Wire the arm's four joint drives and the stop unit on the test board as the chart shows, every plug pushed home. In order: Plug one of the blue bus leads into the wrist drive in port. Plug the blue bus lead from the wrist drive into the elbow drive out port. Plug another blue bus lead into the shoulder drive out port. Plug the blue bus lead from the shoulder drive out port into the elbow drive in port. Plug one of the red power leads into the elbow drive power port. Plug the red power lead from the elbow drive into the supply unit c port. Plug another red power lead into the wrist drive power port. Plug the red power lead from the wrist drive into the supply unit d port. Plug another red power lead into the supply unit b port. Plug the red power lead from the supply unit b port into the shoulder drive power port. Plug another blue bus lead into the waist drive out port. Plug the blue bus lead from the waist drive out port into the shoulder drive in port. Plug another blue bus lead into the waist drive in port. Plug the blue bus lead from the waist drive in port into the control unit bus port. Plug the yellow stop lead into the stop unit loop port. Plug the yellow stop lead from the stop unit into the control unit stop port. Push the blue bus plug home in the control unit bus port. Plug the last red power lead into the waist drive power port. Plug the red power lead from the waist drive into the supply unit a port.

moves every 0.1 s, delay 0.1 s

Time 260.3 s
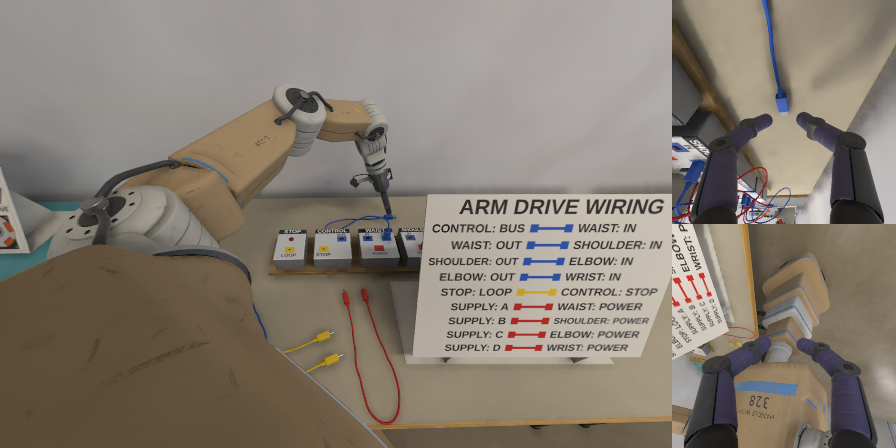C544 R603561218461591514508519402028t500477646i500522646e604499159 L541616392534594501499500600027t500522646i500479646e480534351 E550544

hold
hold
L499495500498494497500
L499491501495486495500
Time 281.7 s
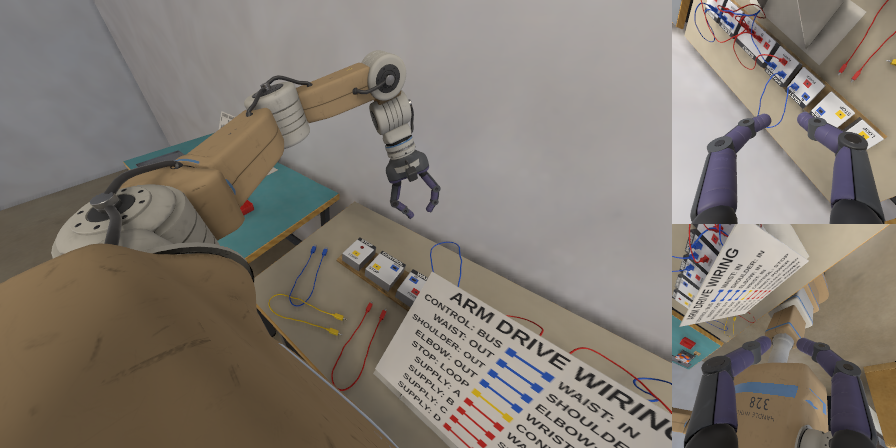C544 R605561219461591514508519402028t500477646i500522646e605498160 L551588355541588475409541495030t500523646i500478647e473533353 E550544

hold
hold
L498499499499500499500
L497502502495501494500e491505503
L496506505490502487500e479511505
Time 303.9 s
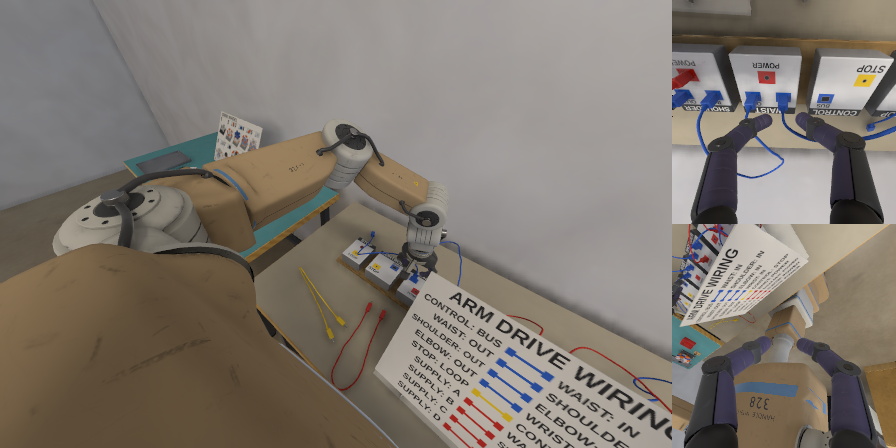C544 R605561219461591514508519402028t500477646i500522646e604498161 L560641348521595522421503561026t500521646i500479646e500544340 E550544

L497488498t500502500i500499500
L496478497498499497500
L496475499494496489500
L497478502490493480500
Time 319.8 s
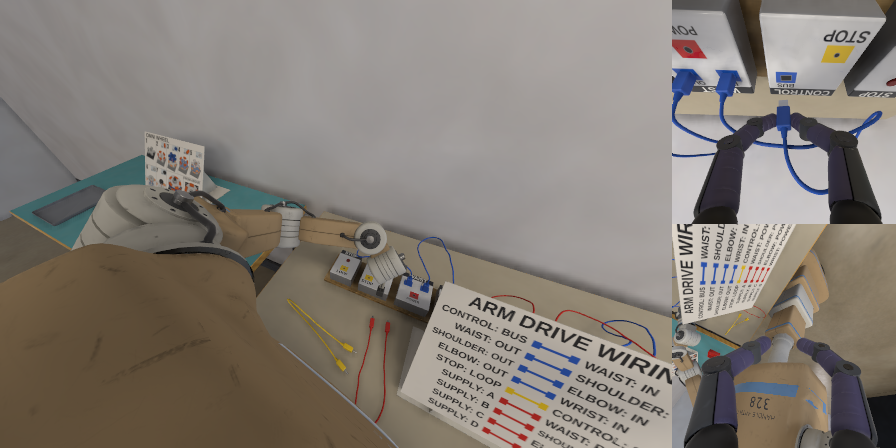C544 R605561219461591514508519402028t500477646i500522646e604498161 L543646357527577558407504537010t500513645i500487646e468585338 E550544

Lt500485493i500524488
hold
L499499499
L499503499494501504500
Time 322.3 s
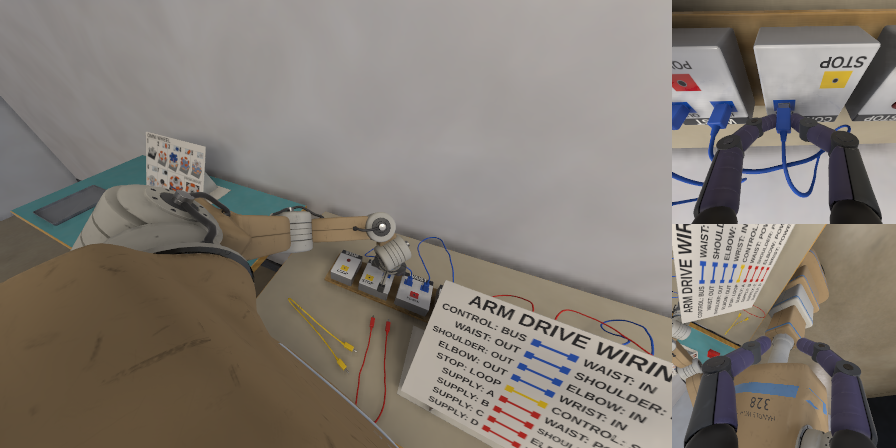C544 R606561220461591515508519402028t500477646i500522646e605498163 L543656358517590541408500540009t500513644i500488645e475587336 E550544

L496512498i500544468
L496511497
L496507497
L497503498
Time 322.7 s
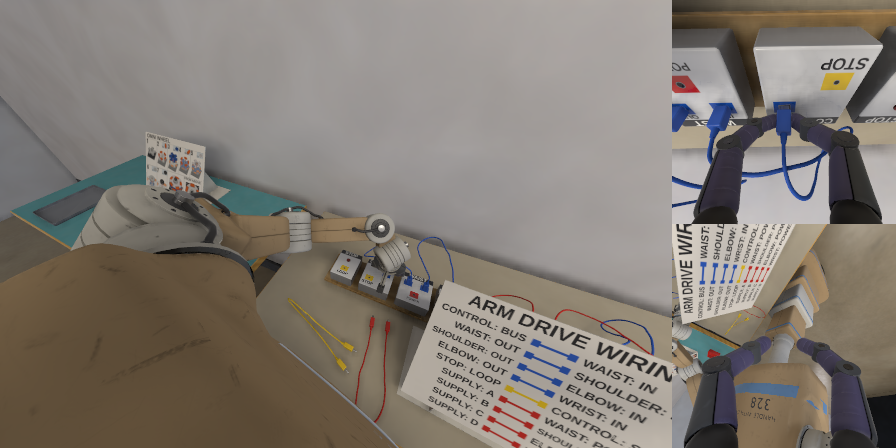C544 R605561220461591515508519402028t500477646i500522646e605498163 L543656358518590541408500540009t500513644i500488645e474587336 E550544

L498499499
hold
hold
Lt500471484i500541472
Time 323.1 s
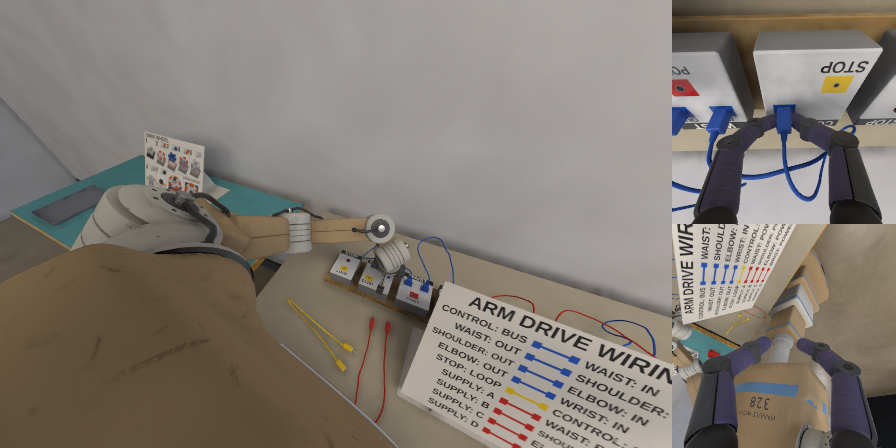C544 R605561219461591514508519402028t500477646i500522646e604498161 L542657356517590540408500540009t500513644i500488645e473587334 E550544

Lt500468481i500544467
L498498499
L498497499
hold
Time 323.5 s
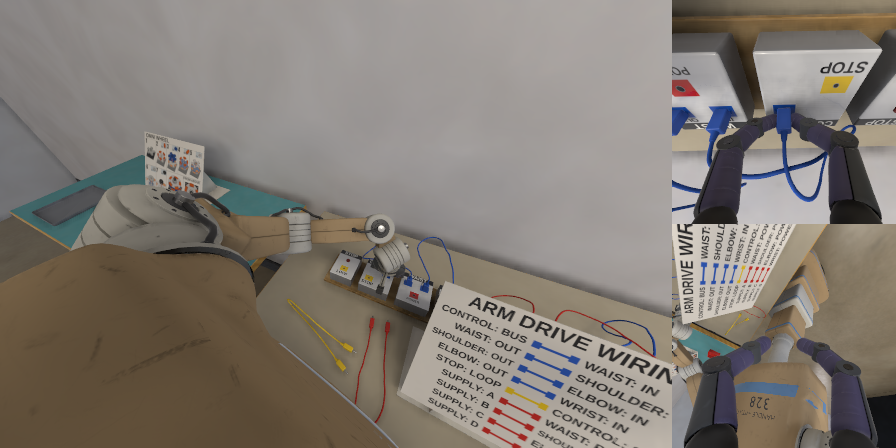C544 R605561219461591514508519402028t500477646i500522646e604498161 L542657356517590540408500540009t500513644i500488645e473588334 E550544

Lt500475487i500536478
L498499499t500491497i500514495
L498500499t500501500i500499500
Lt500503500i500497500
Lt500505500i500496500
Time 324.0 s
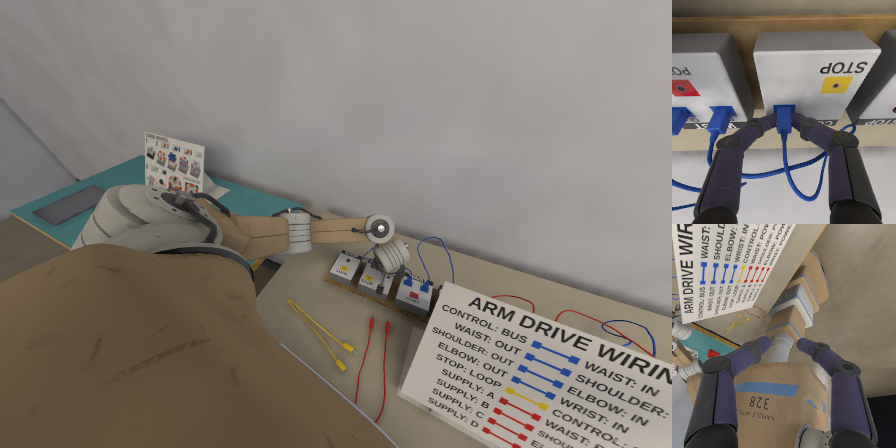C544 R605561219461591515508519402028t500477646i500522646e604498161 L542657356517590540408500540011t500514645i500487646e473588334 E550544

L498497498t500507500i500493500
L498491496t500505500i500493500
L496482492t500503501i500495501
L497474488500500499500e511498498
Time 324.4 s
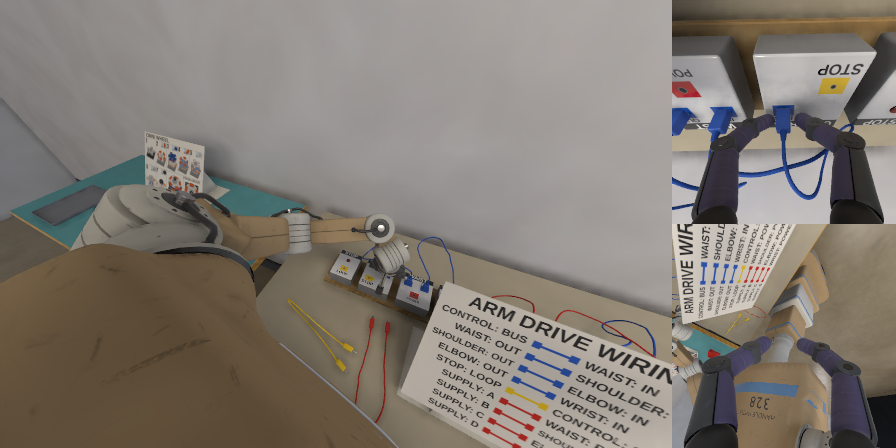C544 R605561219461591514508519402028t500477646i500522646e604498161 L541656355517590540408500540024t500521645i500480646e473588334 E550544

L504475488500501498500e518476514
L499483493500500500500i500501500e519455528
L491489499i500501500e515455525
L491489499499499502500e512466516
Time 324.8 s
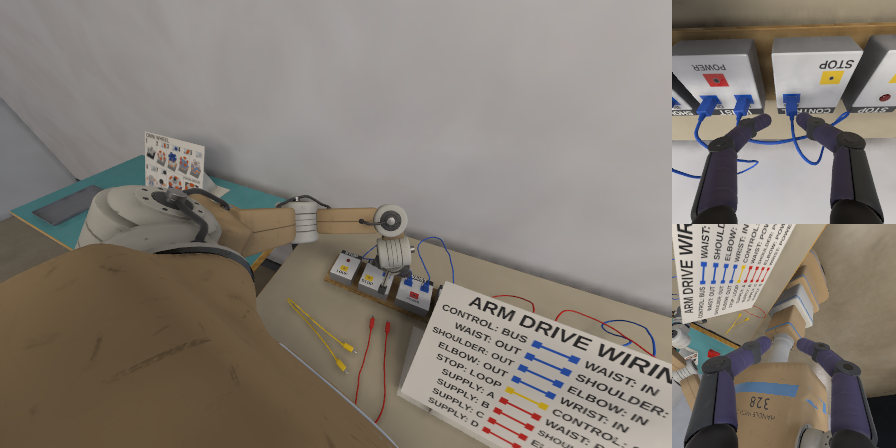C544 R605560219461591514508519402028t500477646i500522646e605498161 L542647351520589540409502541028t500522646i500478647e478579340 E550544

L495488496e512472510
L496490497e510480505
L497494498500499501500e506490502
hold
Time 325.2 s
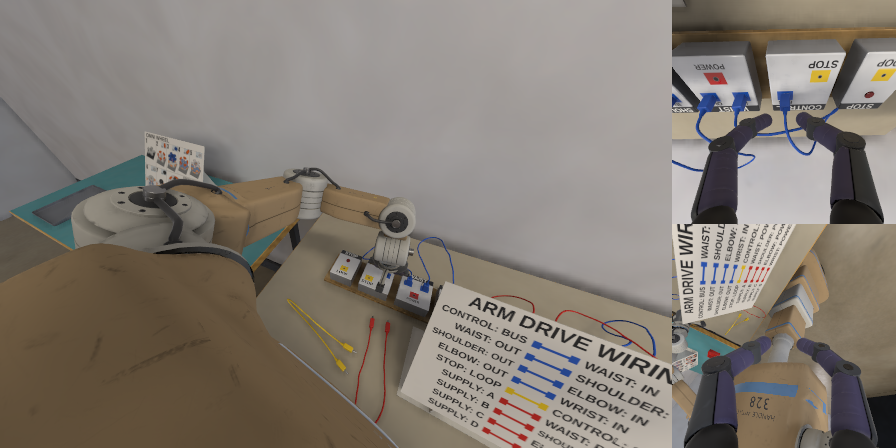C544 R605561219461591514508519402028t500477646i500522646e604498161 L539643350518590540409500540027t500522646i500479647e482567345 E550544

L499498500
hold
hold
L496494493499500499500e504489503
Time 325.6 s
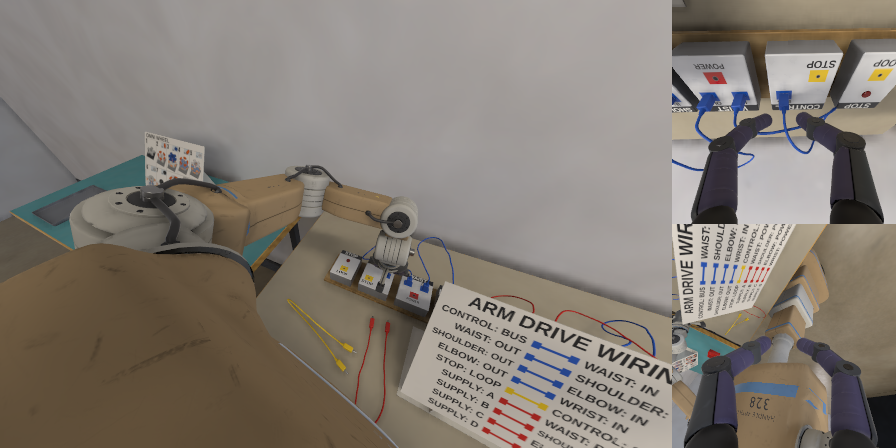C544 R605561219461591514508519402028t500477646i500522646e605498161 L539643350517590540408499540027t500522646i500479647e482567345 E550544

L492491486497500498500e504480506
L488493479489497495500e487485511
L486497474478494491500e464494515
L486502475470492487500e444502515
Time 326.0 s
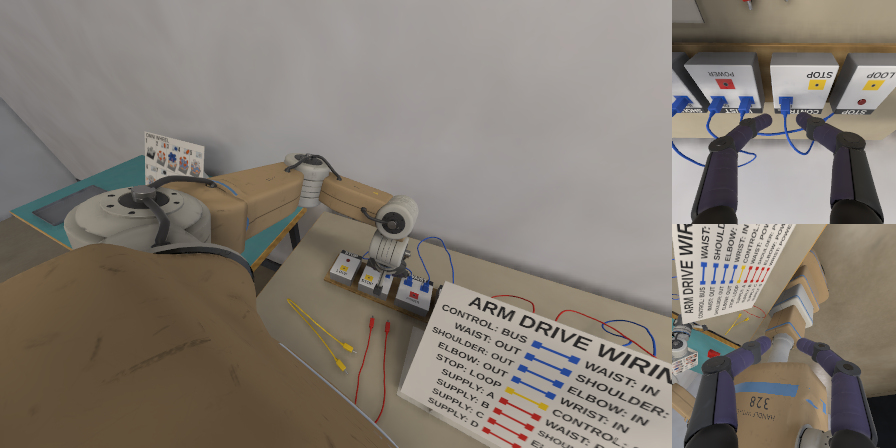C544 R605561219461591515508519402028t500477646i500522646e604498161 L537641344520592534408506538027t500522646i500479647e480561348 E550544

L487505479466491484500
L489503482466491482500
L490501484466491481500
L491500487467491482500
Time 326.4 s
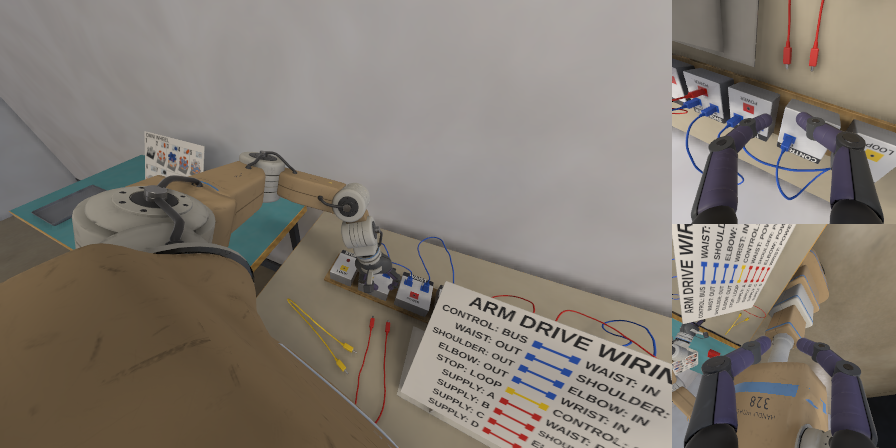C544 R605560219461591515508519402028t500477646i500522646e605498160 L532642333538592494409538515027t500522646i500479647e455563351 E550544

L491501488468490483500
L489504485468487484500
L485508481469484489500
L477517473472478499500
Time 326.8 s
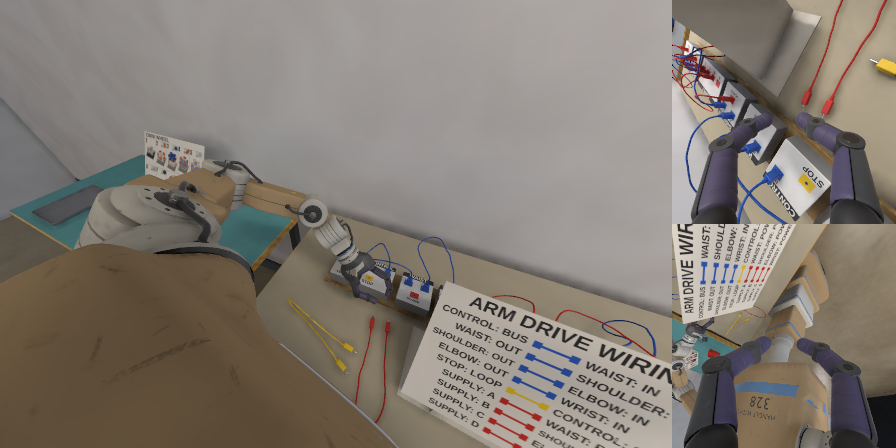C544 R605560219461591515508519402028t500477646i500522646e605498161 L529643326561570463421557477027t500522646i500479647e437567348 E550544

L470523467475474509500
L464520468478473514500
L459516472478473516500e476496490
L461513480482476516500e481492494
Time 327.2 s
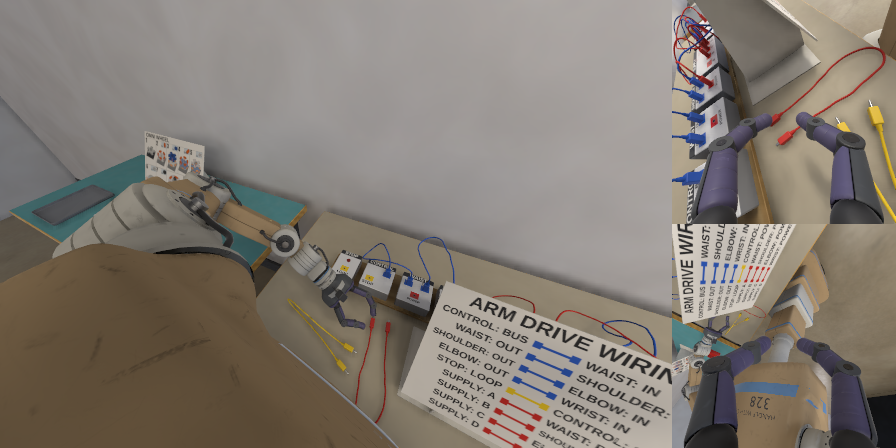C544 R605560219461591514508519402028t500477646i500522646e605498161 L518651314569562463434533432027t500522646i500479647e426571341 E550544

L467513486487481515500
L478516489491487512500
L490517492495492508500
L496511495
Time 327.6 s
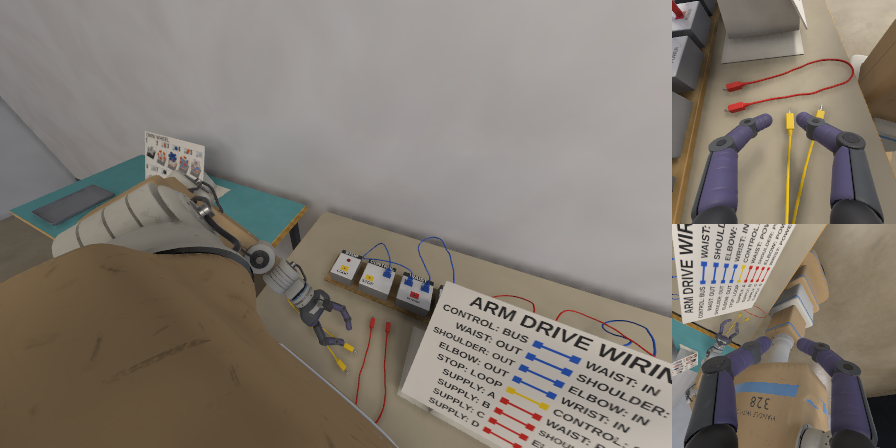C544 R605560220461591514508519402028t500477646i500522646e605498161 L504658307565569468454503412027t500522646i500479647e420569339 E550544

L499503498
hold
L499499499500500500500
L500500499
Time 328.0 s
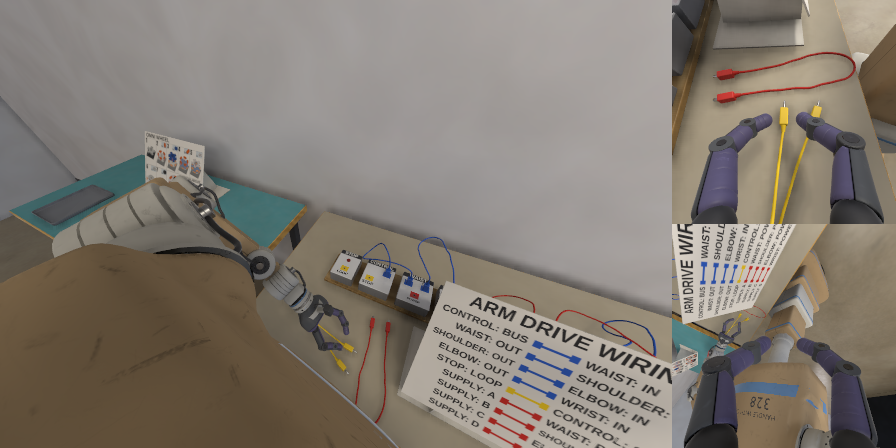C544 R605560220461591514508519402028t500477646i500522646e605498161 L503661306564571469456500410027t500522646i500479647e421571338 E550544

L502506499500502500500
L505512498500503500500
L506515497500503500500
L505516497500503500500
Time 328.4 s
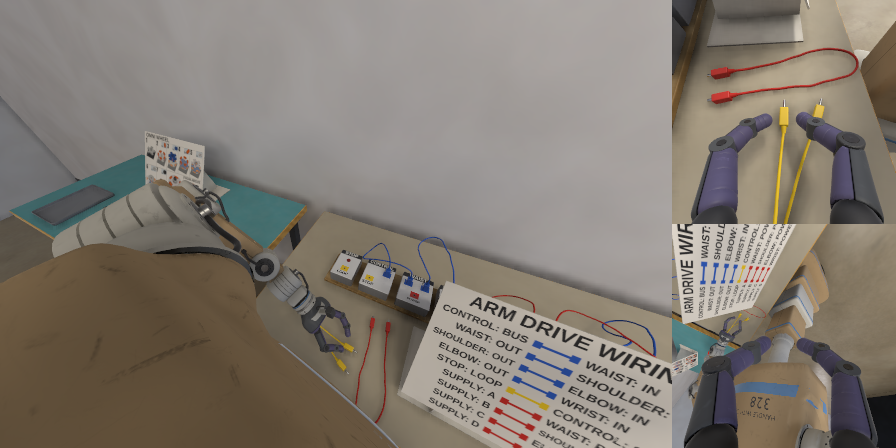C544 R605560220461591514508519402028t500477646i500522646e605498161 L505665306563570467454500411027t500522646i500479647e423573338 E550544

L504513498500503500500
L503509498i500501500
L502506498t500493498i500510497
L501504498501501500500t500495500i500505500
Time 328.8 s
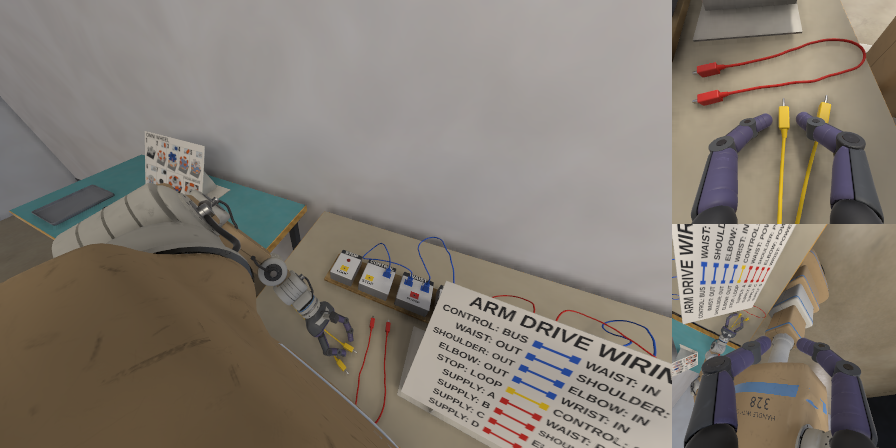C544 R605560220461591514508519402028t500477646i500522646e605498161 L506671305562570465451499413026t500522646i500479647e426578337 E550544

L500502499i500505500
L500500500500500500500t500497501i500503501
L500500500t500497501i500504501
Lt500496500i500505500
Lt500495500i500505500
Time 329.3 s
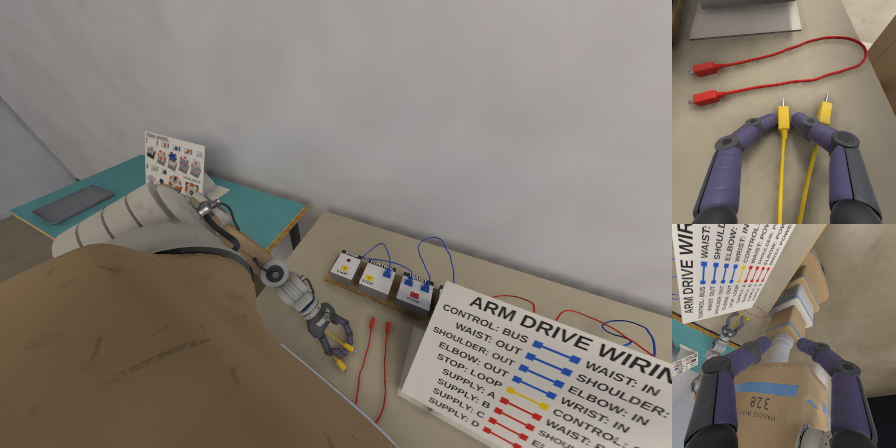C544 R605560220461591514508519402028t500477646i500522646e605498161 L507672305562570464450500413014t500516646i500486647e427579337 E550544

Lt500494500i500506500
Lt500493497i500509496
Lt500481490i500528484
Lt500470481i500543469
Lt500466478i500545464
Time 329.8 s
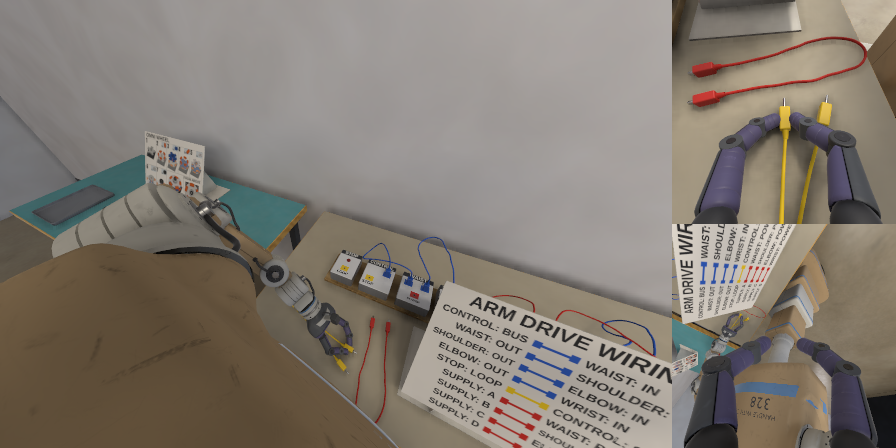C544 R605560220461591514508519402028t500477646i500522646e605498161 L507672305562570464450499413008t500514646i500489647e427580337 E550544

hold
hold
Lt500468480
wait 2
L497488502
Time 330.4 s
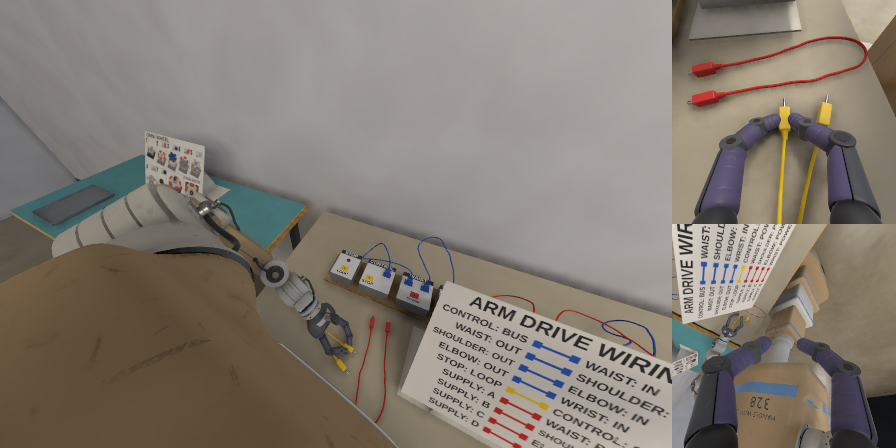C544 R605560220461591514508519402028t500477646i500522646e605498161 L507672305562570464450500413006t500512645i500490646e427580336 E550544

L494477504502501501500
L489470508509506502500t500473484i500540472
L484470514516512503500t500474485i500538474
L480478523523519506500t500477488i500534479
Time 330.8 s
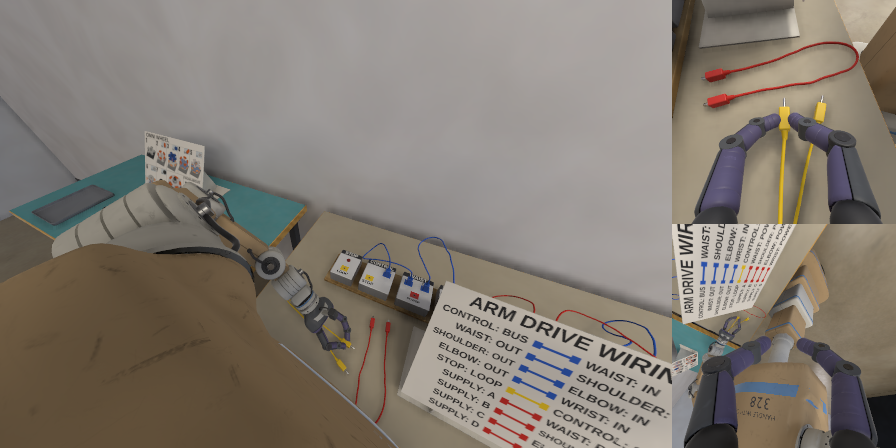C544 R605560220461591514508519402028t500477646i500522646e605498161 L504664307559573467448504415006t500512645i500490646e424573339 E550544

L479490530527523508500t500474485i500538474
L482497536529525509500t500471482i500542469
L485499541530526509500t500468480i500545465
L490499543531525508500
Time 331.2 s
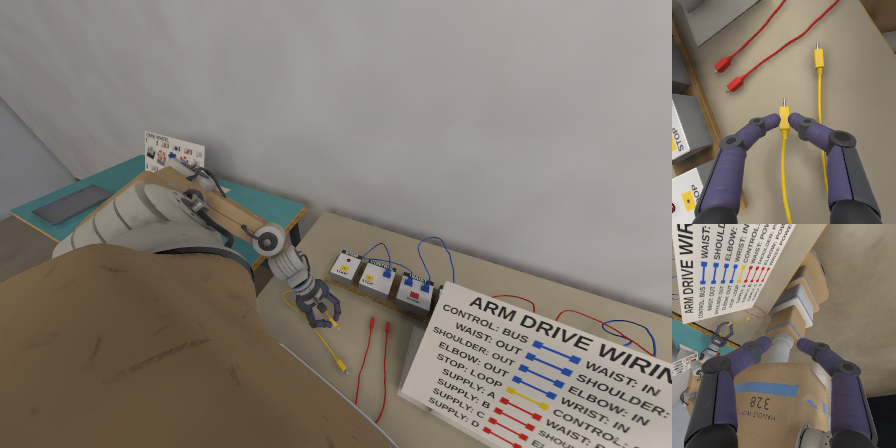C544 R605560220461591514508519402028t500477646i500522646e605498161 L496659319543589482423525441006t500512645i500490646e422563343 E550544

L496498542532524507500
L502496538532520505500
L506494534532514503500
L508491529529509502500e504508499
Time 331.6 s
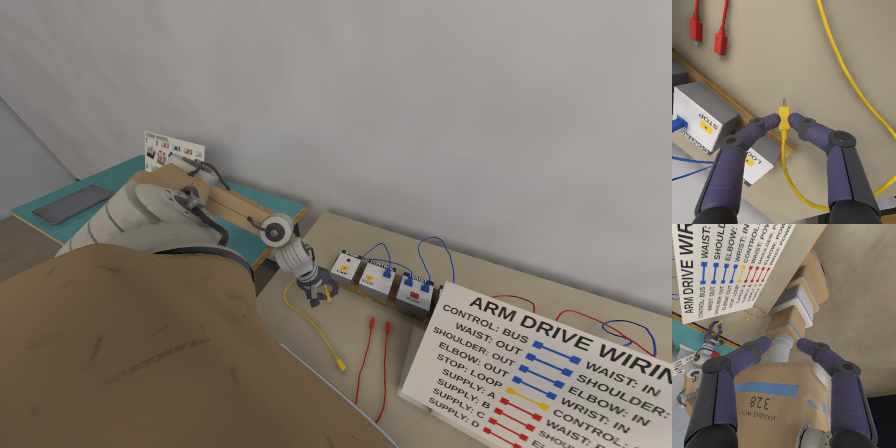C544 R605560220461591514508519402028t500477646i500522646e605498161 L493658338532594512407534485006t500512645i500490646e424562344 E550544

L510487526526506501500e504508499
L513483523522503500500e504509498
L513480522520502500500e506510498
L514476519519501504500
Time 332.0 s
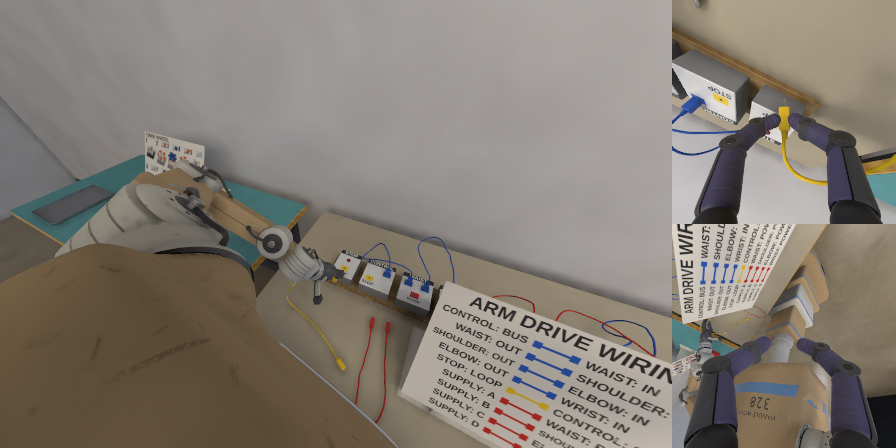C544 R605560220461591514508519402028t500477646i500522646e605498161 L498653351533584543406533508006t500512645i500490646e425565343 E550544

L515473516518500509500
L515475512515500512500
L513480510513500514500
L508493507509499513500e516530488
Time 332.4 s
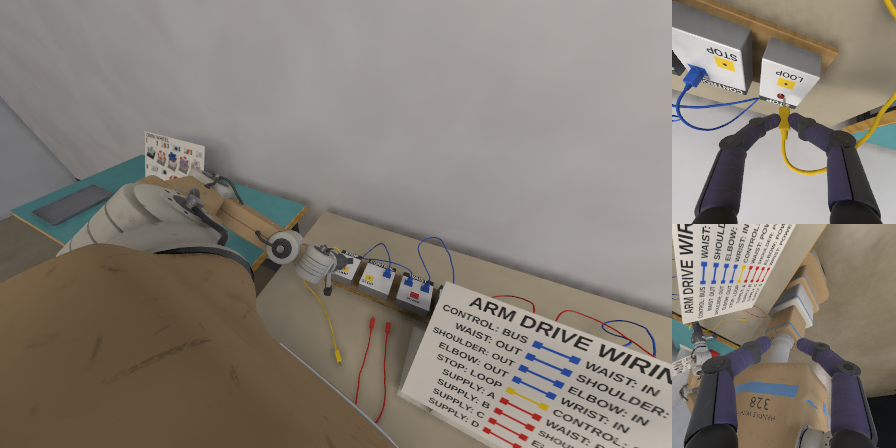C544 R605561220461591514508519402028t500477646i500522646e605498161 L504643359526574562403519517006t500512645i500490646e430571343 E550544

L506505504506500510500e520518496
L504507502504500505500t500469481i500544466e516507501
Lt500475486i500538474e508502501
Lt500480490i500532481
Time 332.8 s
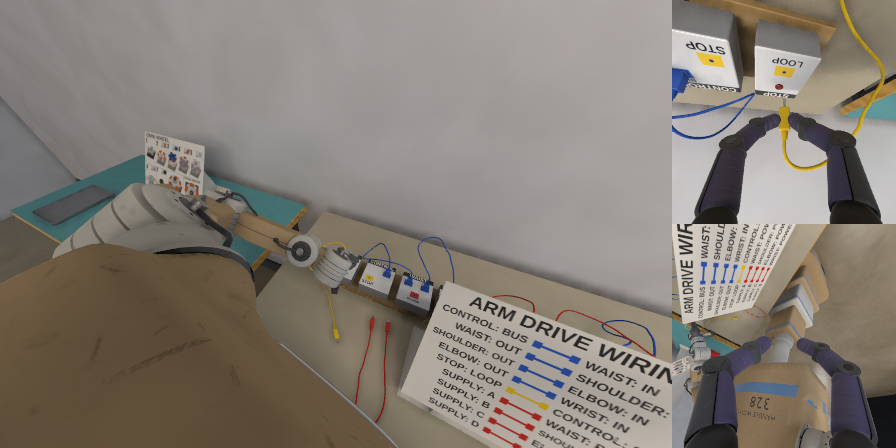C544 R605560220461591514508519402028t500477646i500522646e605498161 L506643362515571569402503518006t500512645i500490646e436579341 E550544

Lt500485494i500524488
hold
hold
hold
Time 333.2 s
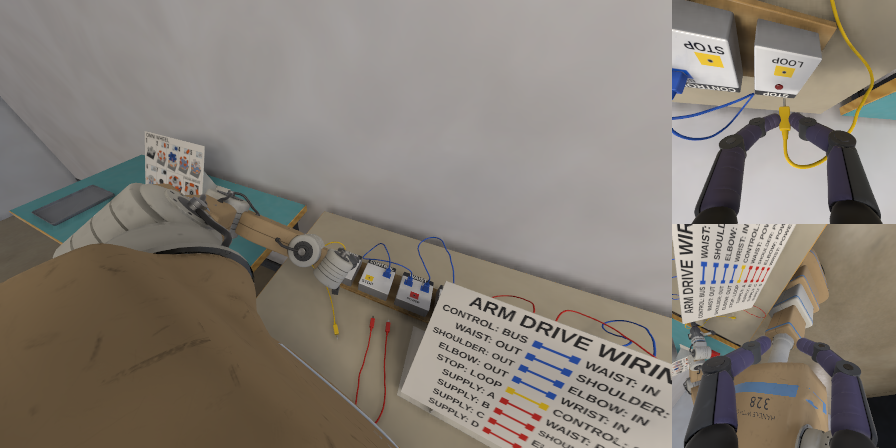C544 R605560219461591514508519402028t500477646i500522646e605498161 L506643362514571569402503518007t500513646i500490646e437579341 E550544

hold
L499508499500500501500
L499516499
L500516498500500501500
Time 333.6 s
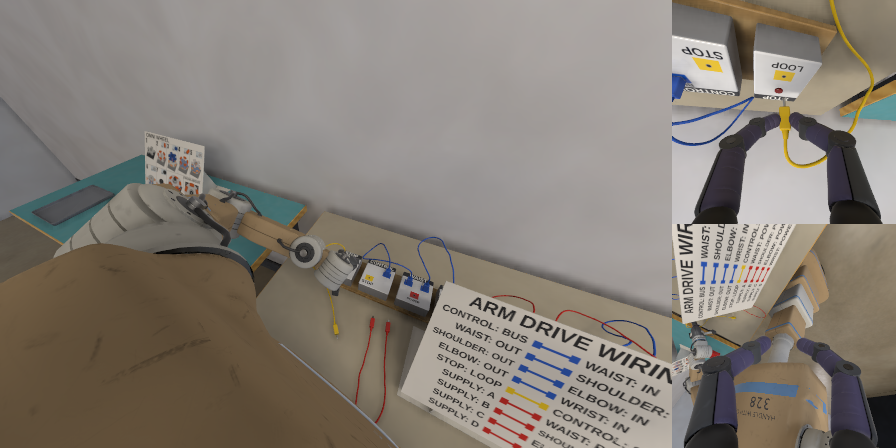C544 R605560219461591514508519402028t500477646i500522646e605498161 L506645362514571569402502517007t500513646i500490646e438579341 E550544

L500513498500500502500t500480490i500528484
L499509499t500481491i500527485
L498506499t500484492i500523488
L499505499
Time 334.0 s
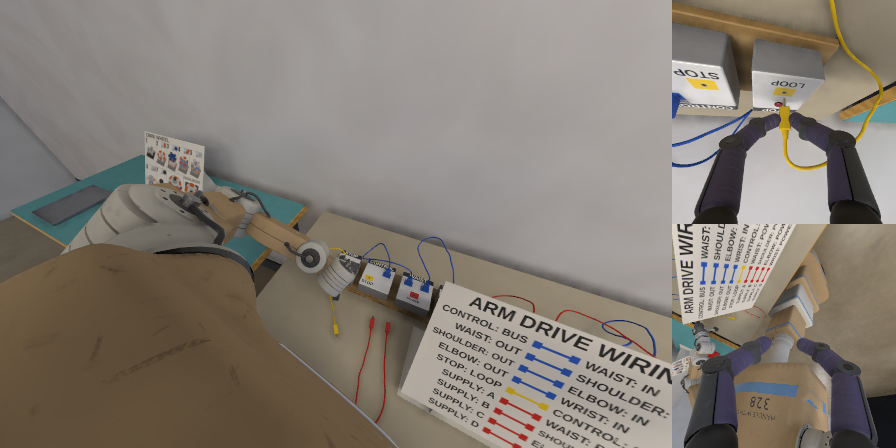C544 R605560219461591514508519402028t500477646i500522646e605498161 L506651361512571569402500517007t500513646i500490646e442579342 E550544

L499505499
L499505499
L499504499
hold
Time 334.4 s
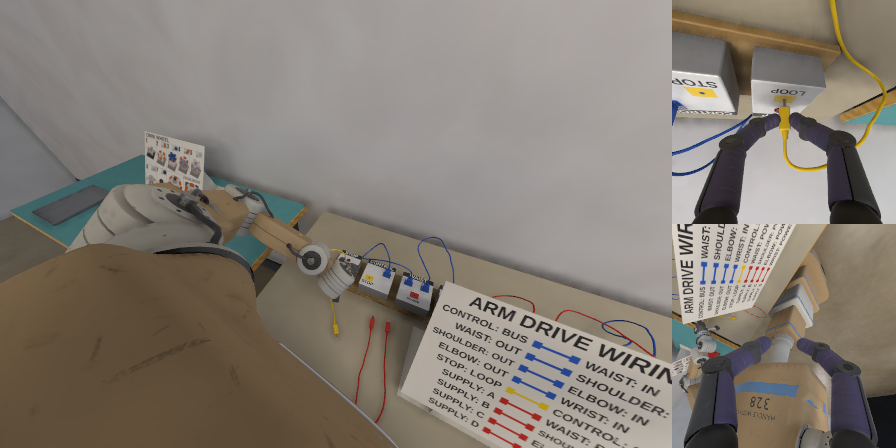C544 R605560219461591514508519402028t500477646i500522646e605498161 L506653361512571569402500517007t500513646i500490646e444579343 E550544

Lt500481491i500528484
L499501500t500477488i500533480
Lt500474486i500536476
L499501500t500470482i500542469
L499506501t500467479i500545465
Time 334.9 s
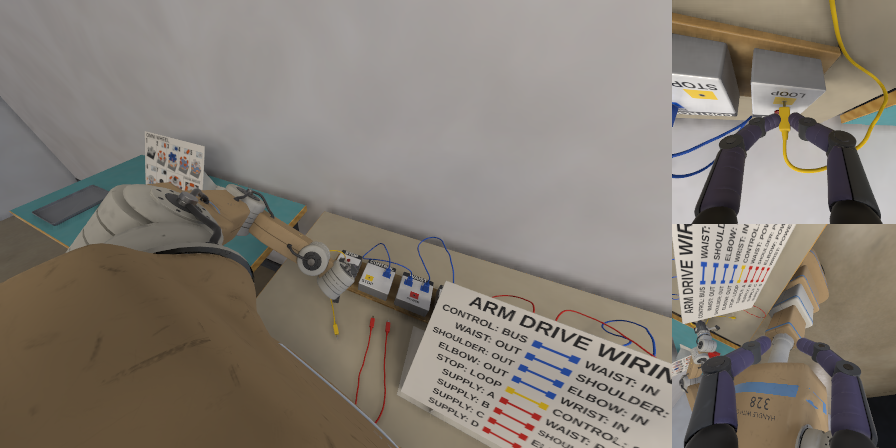C544 R605561220461591514508519402028t500477646i500522646e605498161 L506654361512571569402500517006t500512645i500490646e445579343 E550544

L500511503
L500511503t500468480
L499512503
L499509503
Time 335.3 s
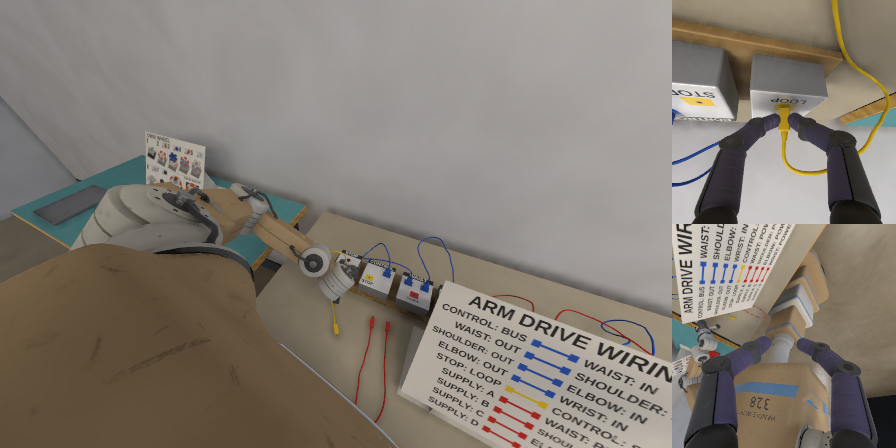C544 R605561220461591515508519402028t500477646i500522646e605498162 L507657363512571570401500517006t500512645i500490646e447579345 E550544

L498508502
L498508501
L498507500
L499504499
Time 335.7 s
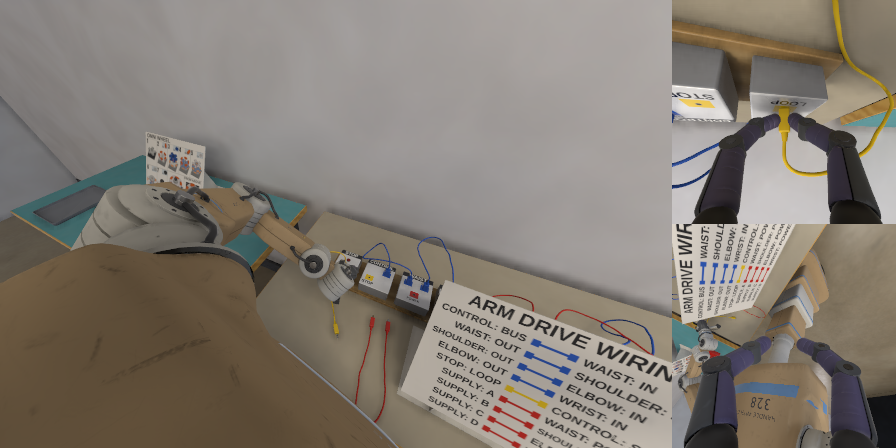C544 R606561220461591515508519402028t500477646i500522646e605498163 L507657363512570570401501517006t500512645i500490646e447578345 E550544

L499501499
hold
hold
hold
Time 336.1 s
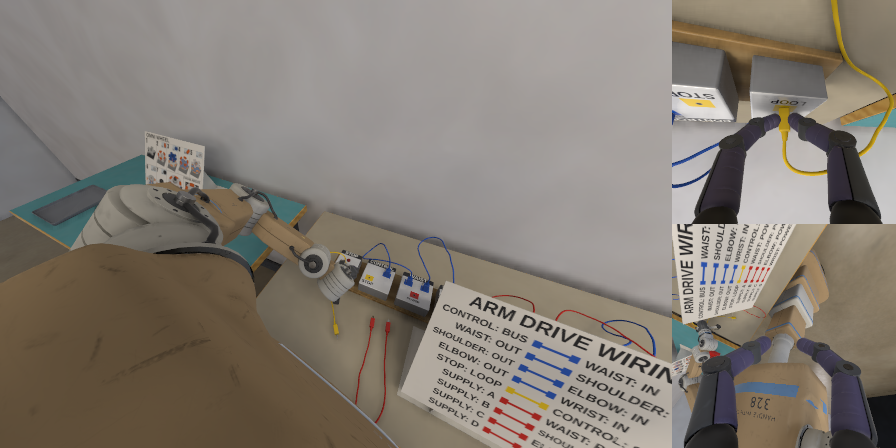C544 R605561220461591514508519402028t500477646i500522646e605498162 L506656362512571570401500517006t500512645i500490646e447579344 E550544

L499499499
L499498499
L499498499
Lt500475486i500536476
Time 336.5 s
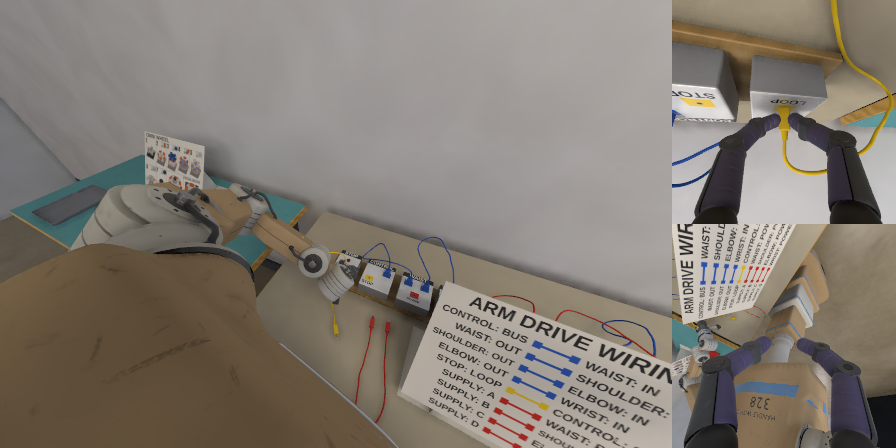C544 R605560220461591514508519402028t500477646i500522646e605498161 L506656361512571569402500517006t500512645i500490646e446579343 E550544

L499499499t500491496i500514494
L499501499t500501500i500499500
Lt500503500i500497500
L499500499t500505500i500496500
L499497497t500508500i500492500
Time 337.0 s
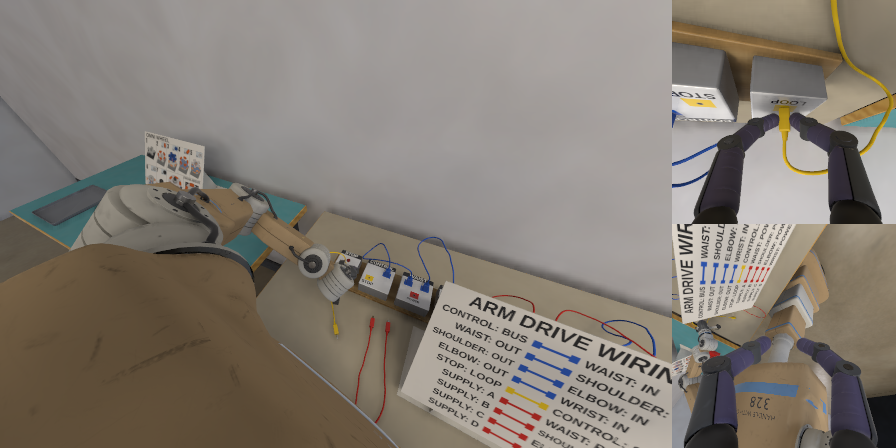C544 R605560219461591515508519402028t500477646i500522646e605498161 L506656361513571569402500517011t500514645i500487646e446578344 E550544

L498493494
L496485487t500503501
L496478481i500498500
L496475478
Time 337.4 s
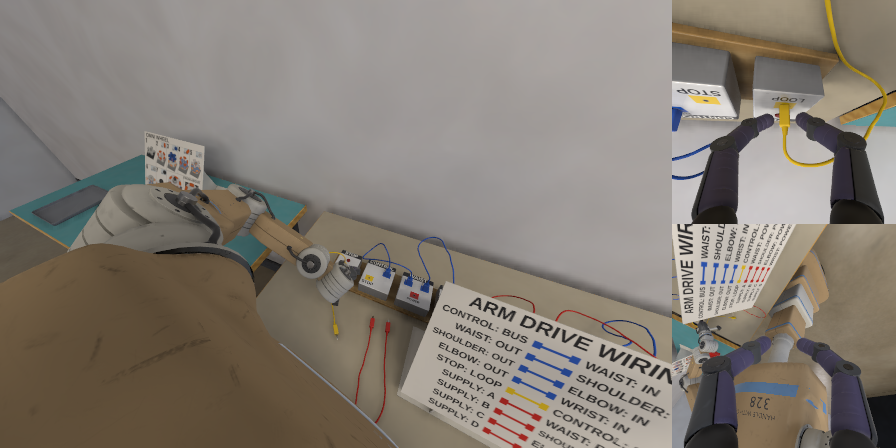C544 R605560219461591514508519402028t500477646i500522646e605498161 L506653358513571569402500518025t500522645i500480646e444579343 E550544

L495476479
L497485487
L499494496
hold
